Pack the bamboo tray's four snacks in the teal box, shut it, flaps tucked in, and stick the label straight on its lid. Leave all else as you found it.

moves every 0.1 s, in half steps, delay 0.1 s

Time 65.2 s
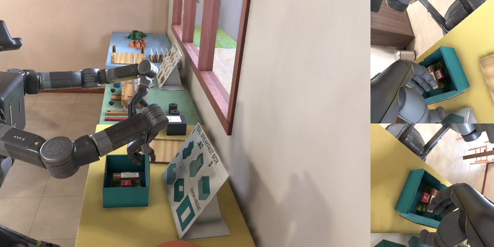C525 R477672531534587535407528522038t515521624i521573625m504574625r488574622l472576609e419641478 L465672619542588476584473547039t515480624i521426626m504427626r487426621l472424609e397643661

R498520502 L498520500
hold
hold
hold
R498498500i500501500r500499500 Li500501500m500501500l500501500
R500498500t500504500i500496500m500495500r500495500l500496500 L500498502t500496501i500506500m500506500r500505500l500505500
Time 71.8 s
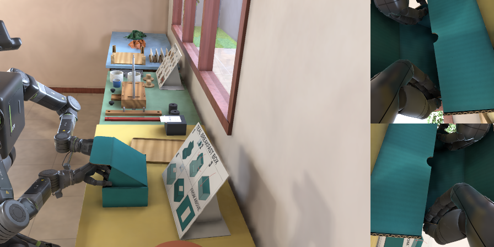C525 R442703544596525484524468592002t513532625i520547622m504552626r488556622l474556610e386679453 L436703596588525541453532582002t514465625i521451624m504446626r487443622l474443611e365686673

Rt501500500i500502501m500502500r500501500l501502500 Lt501500499i500498500m500498500r500498500l500498500
Rt502501499i500503500m500503499r500502499l499501500 L503502504t502500499i500497500m500497500r500498500
Rt502500499i500503500m500503500r500503500l498502500 Lt502500499i500496500m500496500r500497500l500500499
Rt503496499i500510501m500510500r500505499l499507499 Lt502504500i500490501m500492500r500495499l497489499
Ri500511502r500506500l498511499 Lt502504500i500490501r500494499l499491499
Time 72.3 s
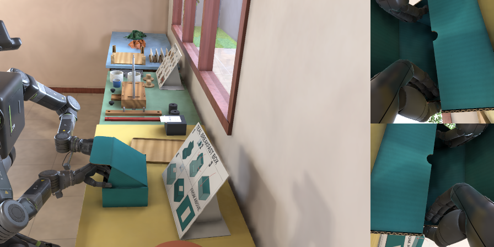C525 R443703544595525483525467591012t514528624i520553623m504557626r488560621l474561610e386679453 L436703597587526541452533581012t514470624i521445624m504441625r487438622l474438610e365686673

Rt503498500i500509502l498508499 Lt502503500i500492501m500496500r500497500l499494499
Rt501502500i501505501l499502500 Lt501499500l500501499
Rt500504501l500498500 Lt500498500r500501500
Rt499504500i500502500
R498498502 L498498500t499498500
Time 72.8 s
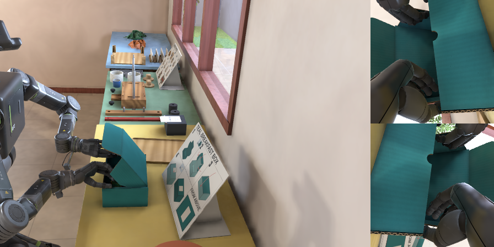C525 R443703544595526483525467591019t516529625i521563625m504563626r488564621l473567609e386679453 L436703597587526541452533581019t515471625i521437625m504437626r487436621l473433609e365686673

R494498501 L496498499
R488498500 L488498498
R477496497 L477496497
R467496495 L467496497
R457494494 L457496496
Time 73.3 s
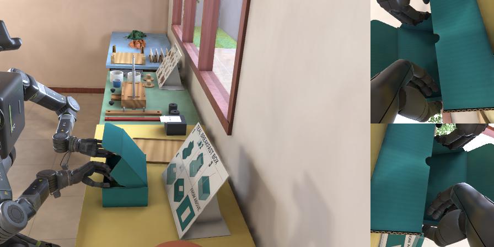C525 R439703543595526483525467591018t515530624i521563625m504563626r488564621l473566609e385680452 L432703596587526541452533581018t515469625i521437625m504437626r487436621l473433609e363687673

R463494495 L459488512499500504500
L468476545496498513500e475464546
R487488506500500502500 L490462578490494526500e476432566
R477474522503498504500 L517454597483488535500e480412570
R471462549506496511500e525520535 L546448594478482540500e496408557
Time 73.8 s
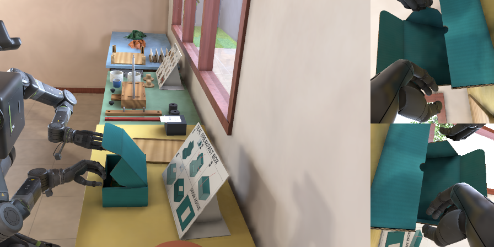C525 R432700544595527484525467591018t515530624i521563625m504563626r488564621l473566609e383681452 L427697608581541542444530577018t515469625i521437625m504437626r487436621l473433609e358677684

R477456578511498523500e547534568 L575442582474478544500
R486456593516498536500e561540594 L595442554471482547500
R486458593519500546500e563538610 L609444528467490547500
R482462584520502552500e560530614 L609454496465504548500
R477460578518504554500e554522619 L603460470468518545500
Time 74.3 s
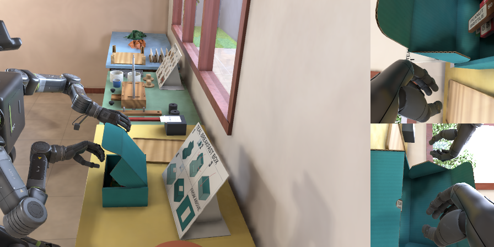C525 R427692565582556489535464586018t515530624i521563625m504563626r488564621l473566609e396689474 L449686620553577534427522564018t515469625i521437625m504437626r487436621l473433609e367657688

R475460575516506554500e547514626 L592468452472530543500
R471460573514508554500e538510634 L580478439476540540500
R469460573512510555500e530504643 L564490430479544537500
R465456574510514555500e530486645 L553498423485548535500e576492430
R463458566507516549500e535460628 L539504423489544532500
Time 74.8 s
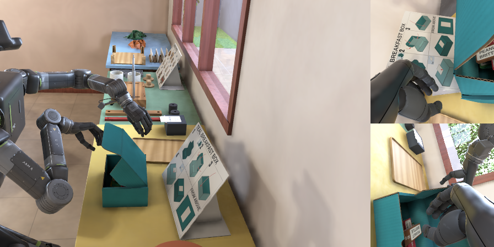C525 R419683584547588493557476579018t515530624i521563625m504563626r488564621l473566609e405691507 L467682605529596505444512582018t515469625i521437625m504437626r487436621l473433609e385648676

R464460556504516538500e561412584 L524506428492536526500
R466466545501516530500e576372549 L514508433493530523500
R467464535500518528500e572356534 L510510434495526521500
R457454521499524533500e559340530 L502518431495522521500
R448444502499532536500e544334522 L494522430497518519500
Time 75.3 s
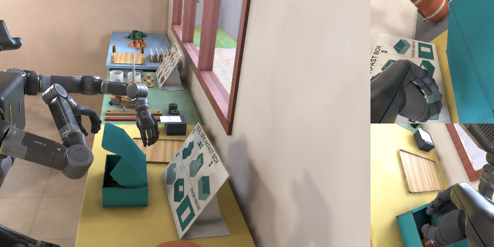C525 R409675595519598489573494569018t515530624i521563625m504563626r488564621l473566609e421662523 L471685588508599494465508593018t515469625i521437625m504437626r487436621l473433609e398650658

R462450459497540535500e530362485 L491516451498512512500
R488470417499542533500e520410430
R516488390501540530500e514440379 L497500496500500502500
R533500386502536530500e502450352
R542506401504528526500e490458352
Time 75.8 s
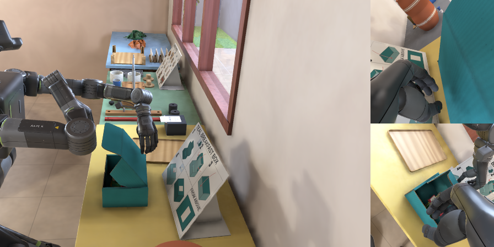C525 R407668577488598487590516541018t515530624i521563625m504563626r488564621l473566609e425637505 L470687582502600493469507595018t515469625i521437625m504437626r487436621l473433609e401651652

R543506423505520521500e481466371
R530502455504510514500e484480418
hold
hold
R498498502500500500500
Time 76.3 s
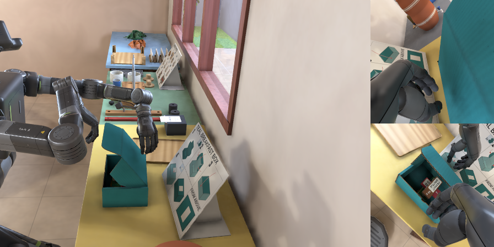C525 R413669566477597492591524534018t515530624i521563625m504563626r488564621l473566609e423633487 L470687582502600493469507595018t515469625i521437625m504437626r487436621l473433609e401651652

hold
R506494501e498492500 L492502499
R523486507500502500500e497476496 L477508495500502500500
R534482511e496464499 L469514497
R536486509e497480496 L473512498
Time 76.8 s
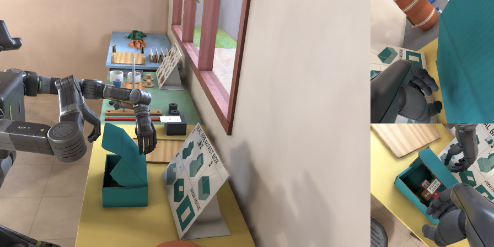C525 R417667567477597492591525533018t515530624i521563625m504563626r488564621l473566609e422629487 L467689581502600493470507595018t515469625i521437625m504437626r487436621l473433609e400652654

R523502505500502498500e500500498 L484508498
R504524499501502496500e501518494 L492502499
R490544498503500493500e501526492 Lt501501500
R490554498503500493500m499504500e501532492
R496556499503500491500e499530496 Lt503501500
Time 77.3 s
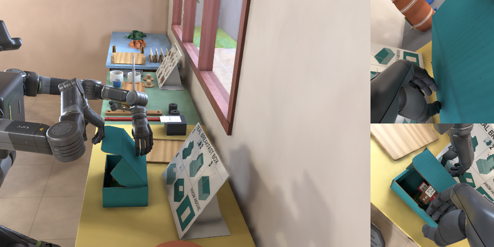C525 R418674568480598493592521533016t515530624i521563625m504560625r488564621l473566609e422632486 L465690581502600493470507595017t513469624i521437625m504437626r487436621l473433609e399653655

R502556500503500491500m499505501 Lt503501500
R508554501503500491500 L496500499500502500500t504502501
R514554502503500491500m500507502
R516554502503500491500 L494502499
R514560502505502491500 L490506500t505502501
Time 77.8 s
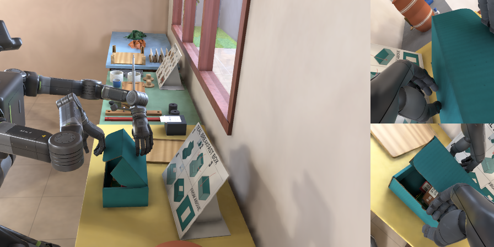C525 R421687568488599495593513534017t515530624i521563625m504562625r488564621l473566609e422640485 L465689581502600493471507595017t513469624i521437625m504437626r487436621l473433609e399653655

R510564502505502491500m500506501 L486510498i501499501
R506558501503500491500 L482512499t505502500
R502548500503500493500 L482512499
R500544500503500493500m499503501e495524497 L484512498t505502500i500500499
R498540500 L483514496
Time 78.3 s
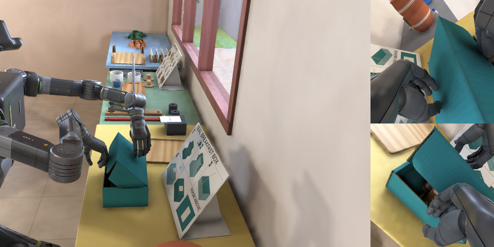C525 R423701569494600498594506533019t515530624i521563625m504566626r488564621l473566609e421648484 L462692581503600493471507595018t514469624i521436626m504437626r487436621l473433609e398654657

R498540500501500496500m499501500 L483514496t505503501
R500530500501500496500 L486514498
R500518500m500501500 L486514498t506503501
Rm500500501 L486514498
L486518498
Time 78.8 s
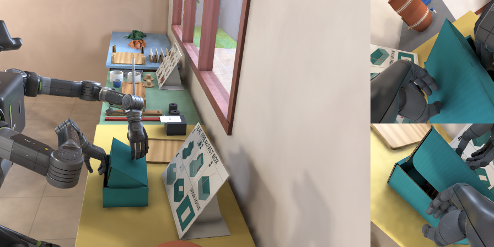C525 R423708569497600499594503534019t515530624i521563625m504564626r488564621l473566609e420652484 L460694580503600493471507595018t514469624i521436625m504437626r487436621l473433609e397656659

Rm500501500 L486518498t507503501
L486520498
R496496499 L488518498t508503501
R490492498 L488520498
R479488497m500502500 L488520498
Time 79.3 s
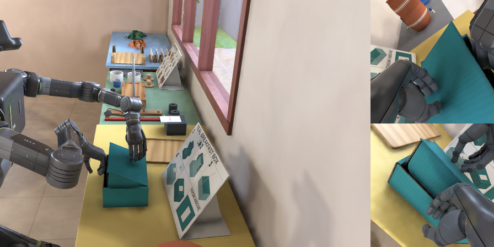C525 R421708568497600499594504534018t515530624i521563625m504563625r488564621l473566609e420653484 L458697580503600493471507595018t513469624i521436625m504437626r487436621l473433609e396657659

R467478497 L486524498t509503501
R459470496 L486528498
R455460495m501500500e508480513 L490526500t505503501
R459454494m500499500 L492526499
R469450497 L494524501t502502501
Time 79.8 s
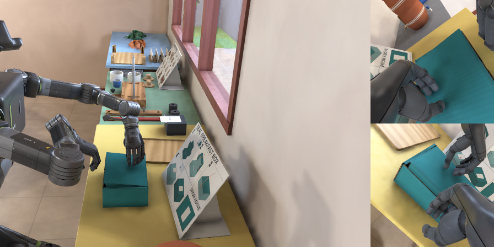C525 R413700567497600499594503533018t515530624i521563625m504564625r488564621l473566609e421650486 L456702580502600493471507595020t520471625i521436625m504437626r487436621l473433609e395660660

R477450497 L494520501t500501501
R488448500 L496516501t498501500
R494450501 L498506500t498501500
R500458500 L498492500t497501500
R500468500 L500470500t496501500e503480504
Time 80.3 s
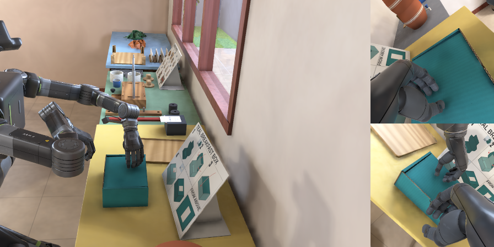C525 R410689567497600499594503533018t515530624i521563625m504564625r488564621l473566609e423644488 L456704580502600493471507595019t519471625i521436625m504437626r487436621l473433609e394661660

R500474500 L500438500e507464507
R498480500 L498432500t498499500
R496488499 L496456499
hold
hold
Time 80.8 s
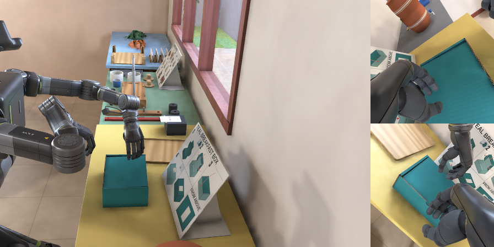C525 R410685567497600499594503534018t515530624i521563625m504564625r488564621l473566609e423641488 L456694580502600493470507595019t515470625i521436625m504437626r487436621l473433609e395655661

hold
hold
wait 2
R500500500
hold
hold
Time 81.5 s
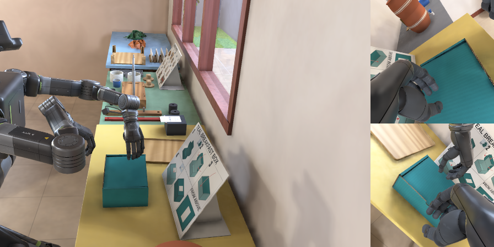C525 R410685567497600499594504533018t515530624i521563625m504564625r488564621l473566609e423641488 L456694580502600493471507595019t515470625i521436625m504437626r487436621l473433609e395655661

L498498500
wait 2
Rt500496501i500505502m500497498r500499500
Rt500484502i499518503m501486487r501490494l501495499
Rt500470501i497530501m502482470r501480478l504481489
Rt500467499i495533497m502484461r502477458l507473471
Rt500473497i496523496m501495470r501489458l505481460
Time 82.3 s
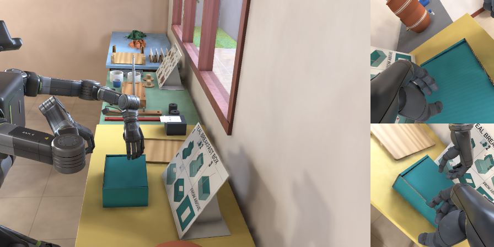C525 R410685567497600499594504533052t515502626i518594627m506544594r489542596l478545595e423641488 L456694580502600493471507595019t515470625i521436625m504437626r487436621l473433609e395655661

Rm500499485r501498474l502493467
Rm500499494r500501488
Rm500500495r500500495l500501493
R500500502t500502501i499498501r500500497l500501496 L498498502
R521506521502502500500t500507501i499493501 L502494514500498500500
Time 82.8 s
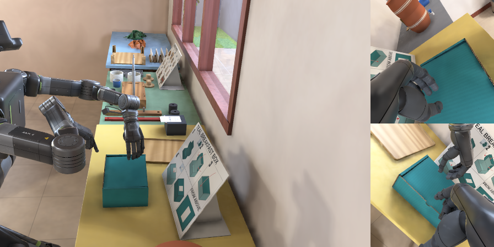C525 R411685567497600499594503533071t515488623i515605624m506543575r490540567l479539561e423641488 L456694580502600493471507595019t515470625i521436625m504437626r487436621l473433609e395655661

R547516544504502499500t500511501i500489501l500500499e504508516 L508488529500494502500
R578522549510506500500t500513501i500487501e500514502 L515484546500488502500
R597524538516510500500i500487500e494522485 L519482556501480504500
R609516512521512495500i500488500e486526460 L519480558501476504500
R614504491526514484500t500504499i500489500e480524448 L519476558501472504500
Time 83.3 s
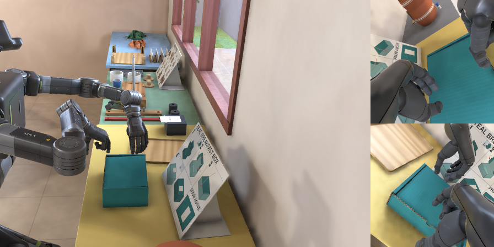C525 R430690576497600508596500528046t515503625i515584625m506543575r490540566l479539560e422645487 L460691591500600493459506591019t515470625i521436625m504437626r487436621l473433609e393653666

R613496485528514470500t500509499i500488500e480524450 L517478558501470506500
R610492494526514456500t500510500i500488500e485528468 L519478560501468506500
R598494520522512446500t500510500i500489500e495536505 L519480562501468506500
R584498548517508441500t500510500i500494500e506540538 L519478562501468506500
R564506573511504440500t500510500i500496500 L520480564501470506500
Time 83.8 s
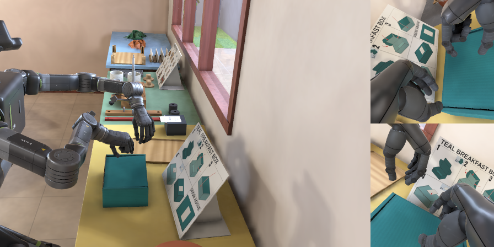C525 R457689579533591526591463515024t515517625i515568626m506543575r490540566l479539560e420652483 L465686606497600494436503577019t515470625i521436625m504437626r487436621l473433609e389649672

R550512590507500438500t500510500 L519480562501472504500
R536514604507496438500t500503499i500494499m500500499r500500499l500500499e505556602 L519478560501474504500
R525518610507494440500t500501500i500499500r500501500l501500500e498552609 L516480554501478504500
R517518603509496450500t500502500i500499500e492548606 L513482547500484502500
R513518589508498460500t501509498i501494498m500500499r500500499l500500499e488542595 L512486539500490500500
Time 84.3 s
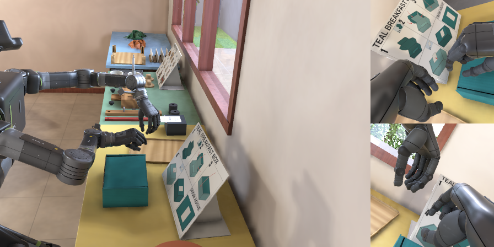C525 R468692604570565531564424514015t515525624i516565626m506543574r490540566l479539560e421664507 L469682620495600493422501563019t515470625i521436625m504437626r487436621l473433609e386646675

R508510555507498477500t500503500i499501500m500500501r500499500l499500500 L507490521
Rl500500501
Rr500500501l501500500 L497496496
R497498496i500502500
Ri500501500 L498498498
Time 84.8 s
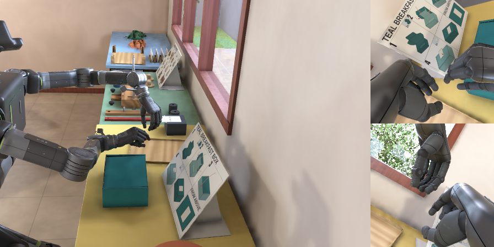C525 R469694611576556533556418512012t515528624i515566625m506543575r490540566l479539560e420668514 L470681623495600493421501561019t515470625i521436625m504437626r487436621l473433609e386645676

hold
hold
B501504500
B502511500
B503519499
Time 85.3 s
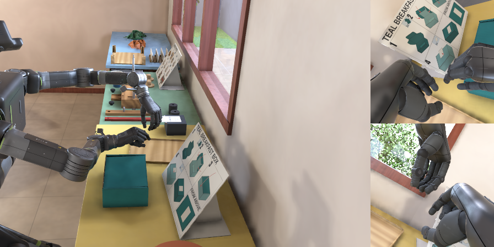C525 R469694612576556534556418512012t515527624i515566625m506543575r490540566l479539559e420668517 L471681624495600493421501561019t515470625i521436625m504437626r487436621l473433609e386645678

B504527499
B505535499
B506541500
B507547499
B508553499
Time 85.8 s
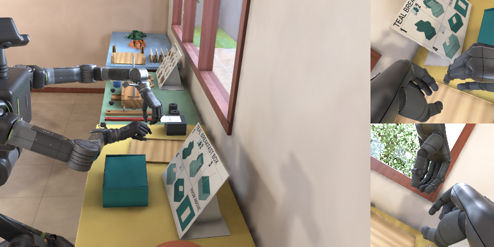C525 R470694632576556533556418512012t515527624i515566625m506543575r490540566l479539559e419668536 L471681644495600493421501561019t515470625i521436625m504437626r487436621l473433609e386645697

B509556499
B510559499
B510563498
B510563498
B510563499
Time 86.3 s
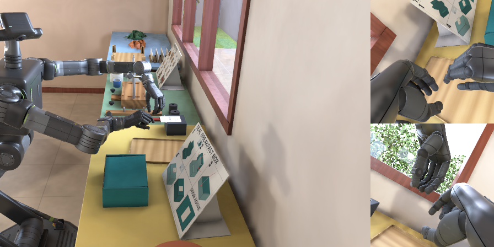C525 R470694664576556533556418512012t515527624i515566625m506543575r490540566l479539559e420668568 L472681676495600493421501562019t515470625i521436625m504437626r487436621l473433609e387645730

B510561499
B509558499
B508555499
B508551499
B507545499
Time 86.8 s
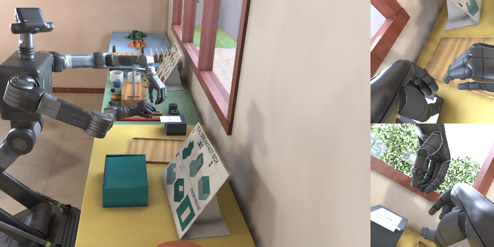C525 R471694695576556532556418511012t515527624i515566625m506543575r490540566l479539559e420668599 L472681707495600493422501562019t515470625i521436625m504437626r487436621l473433609e388645761

B506539499
B505532499
B504523500
B502516500
B501508500
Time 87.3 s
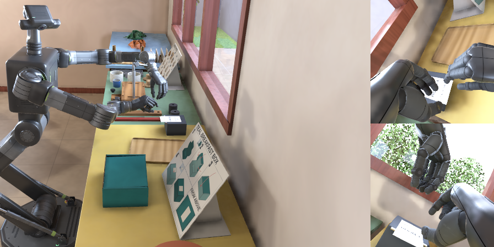C525 R471694711576556532556418511012t515527624i515566625m506543575r490540566l479539559e420668614 L473681723495600493422501562019t515470625i521436625m504437626r487436621l473433609e389645777

hold
hold
hold
hold
hold
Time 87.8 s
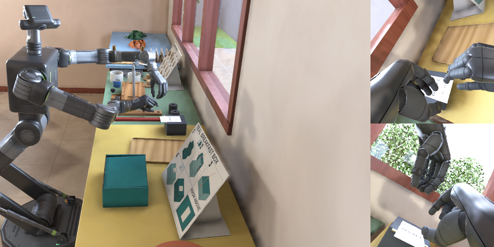C525 R471694711576556532556418511012t515527624i515566625m506543575r490540566l479539559e420668615 L473681723495600493422501562019t515470625i521436625m504437626r487436621l473433609e389645777

hold
hold
hold
R497520496502502498500
R495542497501502496500
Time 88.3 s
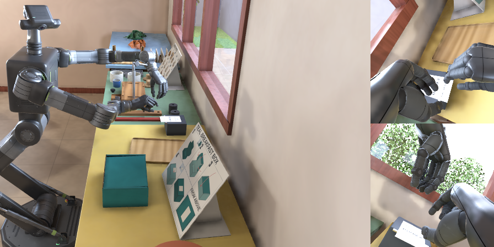C525 R471695711576556532556418511012t515527624i515566625m506543575r490540566l479539559e420669616 L473681723495600493422501562019t515470625i521436625m504437626r487436621l473433609e389645777

R493556497501504494500
R493550495501504494500e484530517
R504540497501504496500e489520518
R512528500e492512517
R512516500502502498500
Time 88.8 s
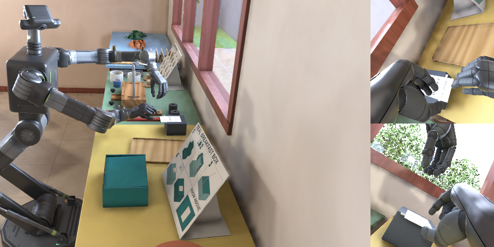C525 R472706711579553530553415509012t515527624i515566625m506543575r490540566l479539559e416675619 L473681723495600493422501562019t515470625i521436625m504437626r487436621l473433609e389645777

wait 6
R500496498
hold
hold
hold
R512506502
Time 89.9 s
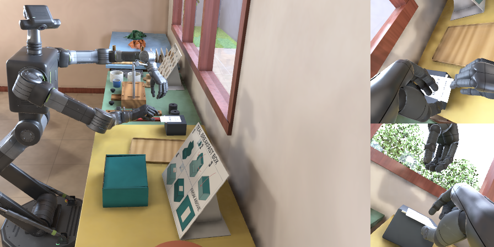C525 R473707711580552530552415508012t515527624i515566625m506543575r490540566l479539559e416676620 L473681723495600493422501562019t515470625i521436625m504437626r487436621l473433609e389645777

R525514506
R534516509
R533514507
R529508504
R523502503
